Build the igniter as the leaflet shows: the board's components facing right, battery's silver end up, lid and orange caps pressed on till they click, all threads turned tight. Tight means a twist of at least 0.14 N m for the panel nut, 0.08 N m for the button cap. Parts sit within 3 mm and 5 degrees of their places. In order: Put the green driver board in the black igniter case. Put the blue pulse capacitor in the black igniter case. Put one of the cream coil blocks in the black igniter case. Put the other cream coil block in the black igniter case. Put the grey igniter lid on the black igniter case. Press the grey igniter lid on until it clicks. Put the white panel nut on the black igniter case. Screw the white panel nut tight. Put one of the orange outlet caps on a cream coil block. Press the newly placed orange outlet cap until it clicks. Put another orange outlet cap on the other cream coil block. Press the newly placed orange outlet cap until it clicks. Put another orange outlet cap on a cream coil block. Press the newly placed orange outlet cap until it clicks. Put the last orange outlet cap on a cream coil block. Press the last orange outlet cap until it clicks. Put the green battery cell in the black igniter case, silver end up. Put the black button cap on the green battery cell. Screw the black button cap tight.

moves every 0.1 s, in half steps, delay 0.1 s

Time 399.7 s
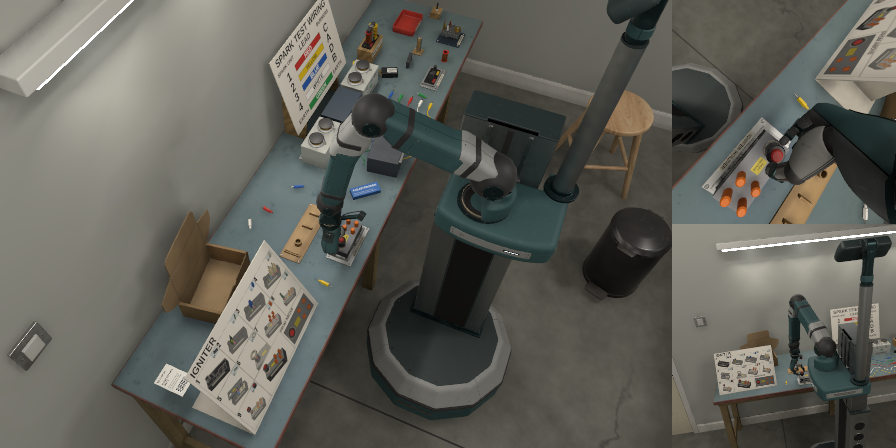C555 R500885498514580559481560422020t515522624i515571625m507543574e518740488

R516500502500390500500
R513500506500392500500
R512500508499394498500
R512500508499402498500
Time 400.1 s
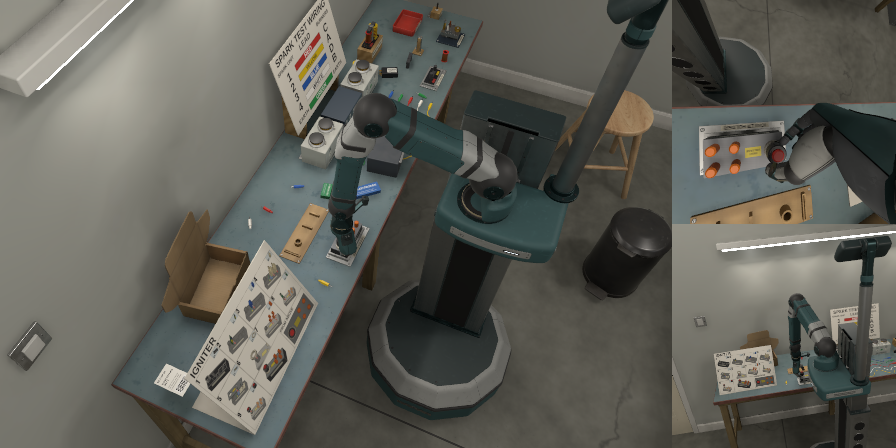C555 R501885499468580551542560433020t515522624i515572625m507543574e519739488

R507502508500416500500
R505502507500436500500
R502502506500456500500t500505500i500494500
R501502502500476500500
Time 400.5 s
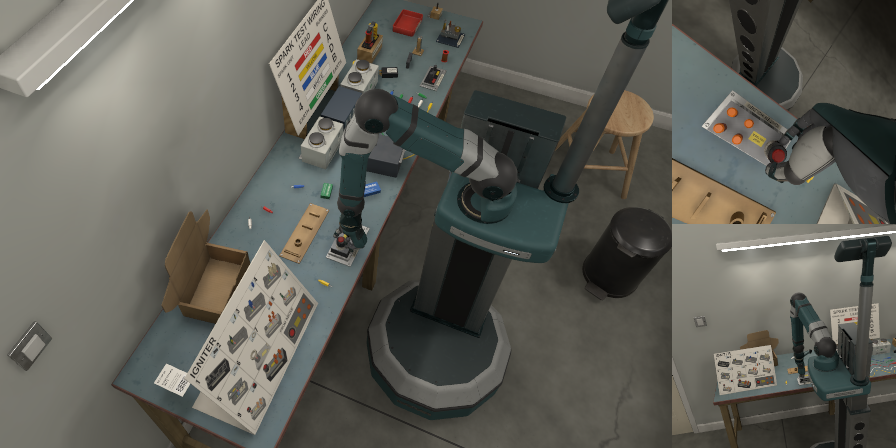C555 R501885499446580526572560466020t515522624i515572625m507543574e520738491

Ri500499500
R500500500t501500500i500498500
Rt501504499i501493499
Rt501507498i502489497m500500497
R500500500500504500500t500508498
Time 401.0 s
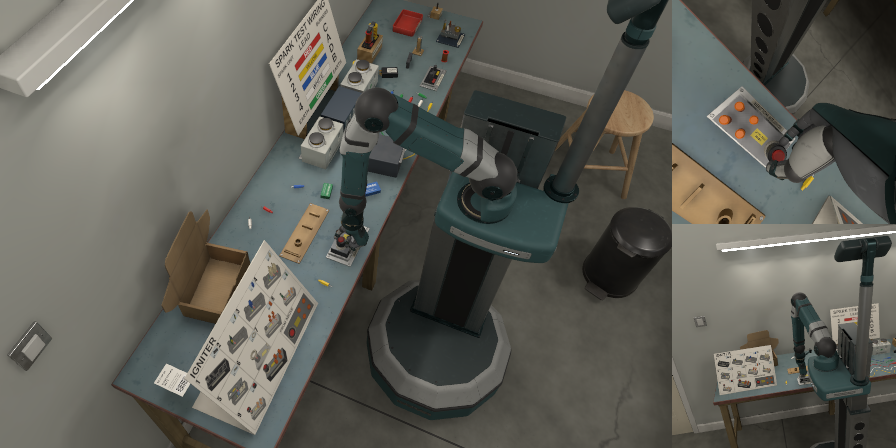C555 R502885499444580522574560471015t515526624i515569626m507543574e520739491

R497500499500520500500t500509498i501489497m500500497
R496500495500542500500t500511498i501489498m500500497
R493500492500564500500m500500497
R490500491501582502500t501510498m500500497
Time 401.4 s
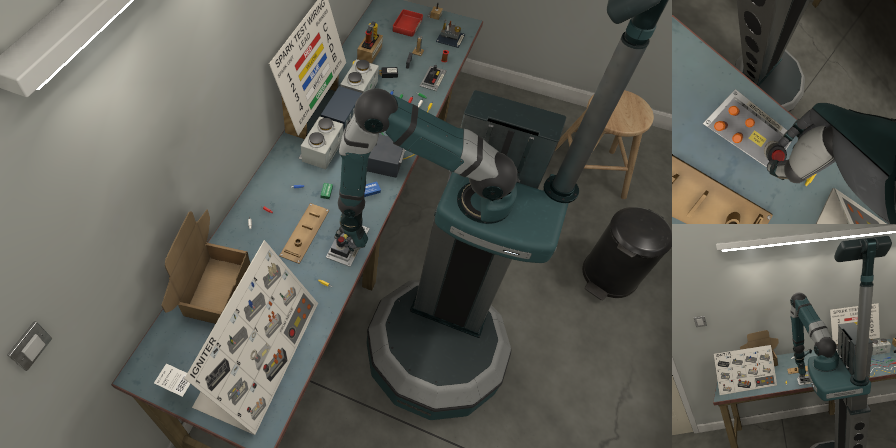C555 R502885499450580534566560455014t515526624i515567625m507544570e519739489

R488500492501594502500
R486502493500604500500m500500497
R483502496500608500500
R483500500500608500500
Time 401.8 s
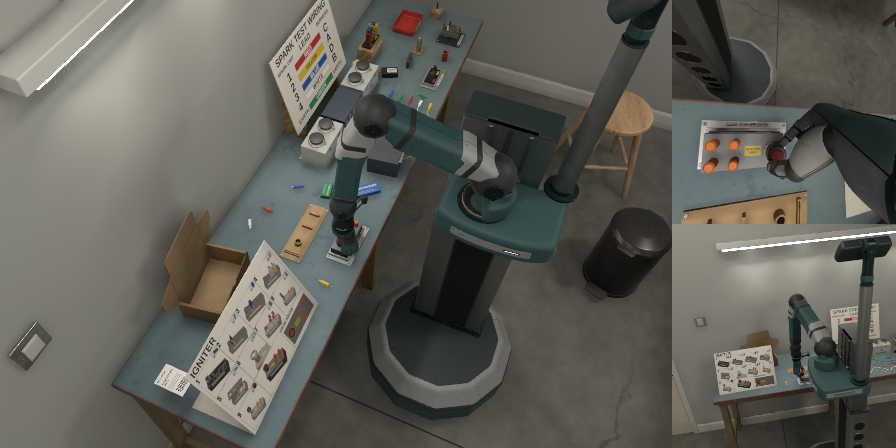C555 R501885498485580558521560423014t515526624i515567626m507544566e518740487

R484500502500608500500t501511497m500501497
R485502506501608502500
R486502508501608502500
R488500509500608500500
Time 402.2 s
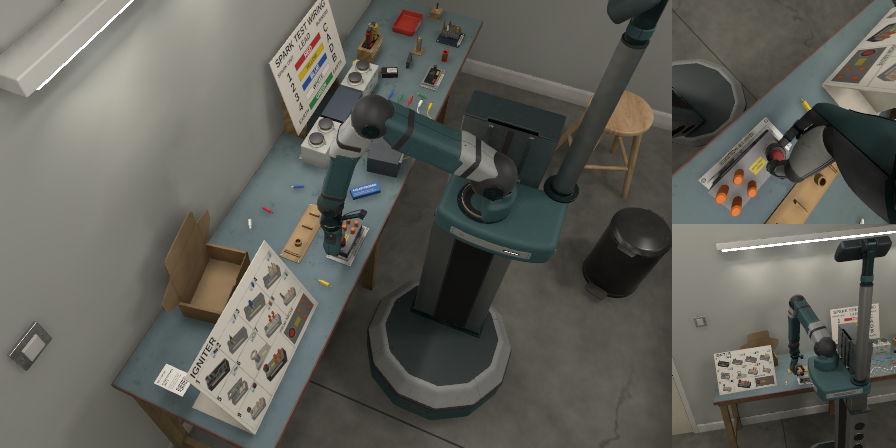C555 R499885499531580552459560431014t515526624i515567626m507545563e517742490

R490500513500608500500
R493500514500608500500
R497500514500606500500
R500502515500606500500
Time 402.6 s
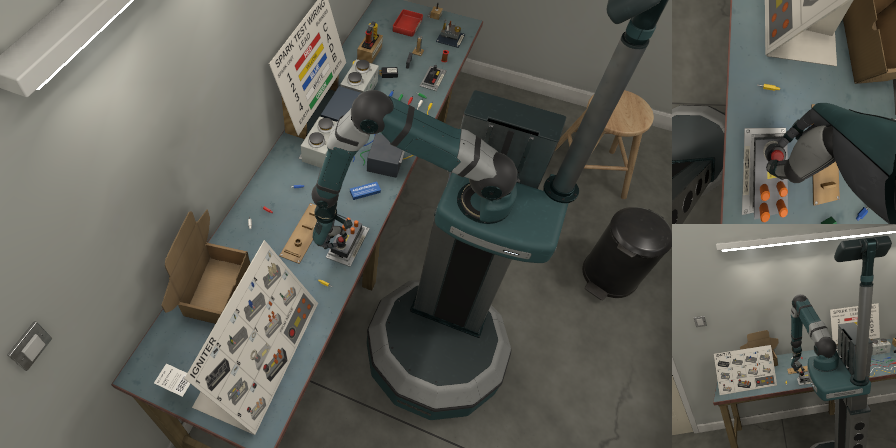C555 R498885500559580514423560481014t515526624i515566626m507545563e518743496

R501502514500608500500
R506500515501608502500
R507500512501608502500
R511500511500606500500
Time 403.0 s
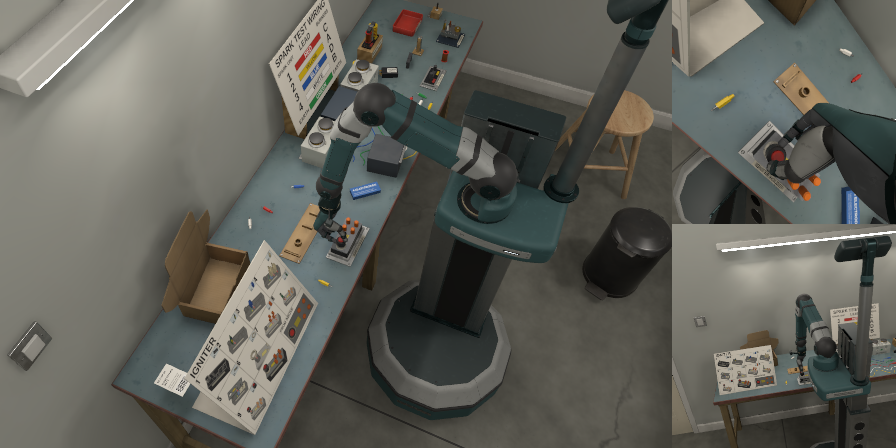C555 R499886501551580468432560542015t515526624i515566625m507545563e520742501

R510500509500598500500
R511500506500588500500
R510500503500572500500
R507502501499554498500t502508498i501493498
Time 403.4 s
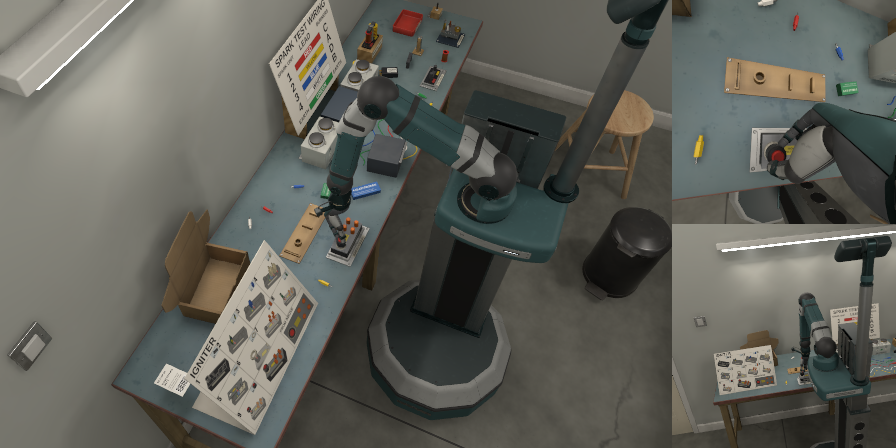C555 R500886502519580443474560576014t514526624i515566626m507545563e522741504

R504502500499530498500t500503500i500497500
R502500499t500499500i500501500
R499500498500502500500t500497500i500504500
Rt500497500i500504500
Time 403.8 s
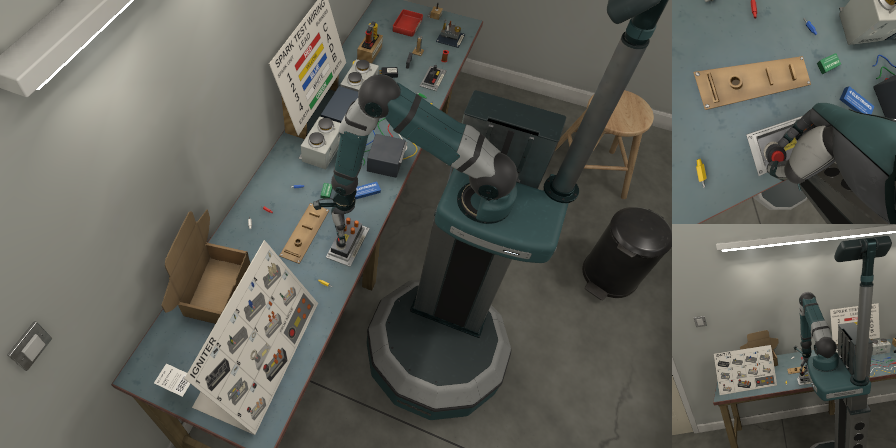C555 R500886502508580440490560579017t514524624i515568626m507545563e522740504

hold
Rt500499500
Rt501500500i500501500m500499504
Rm500498507
R500498500m499499509
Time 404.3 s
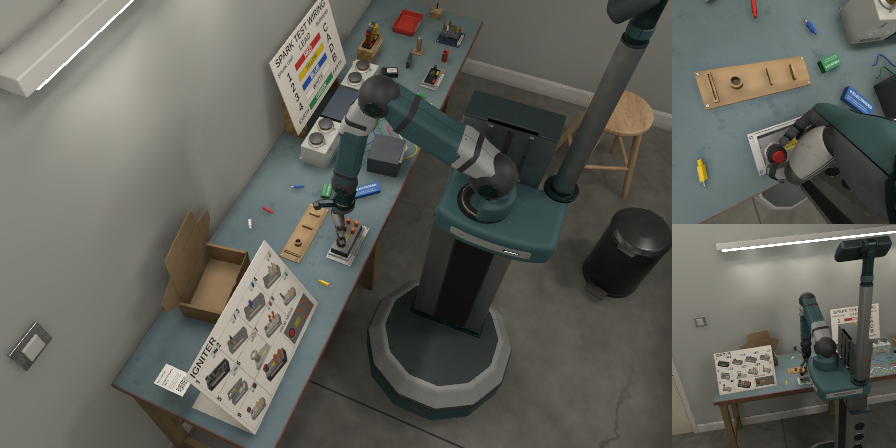C555 R500886502508580440490560579020t514522624i515571626m507544565e522741504

R500496500t501500500
R500496500m500501504
Rm500500502
Rm500500502
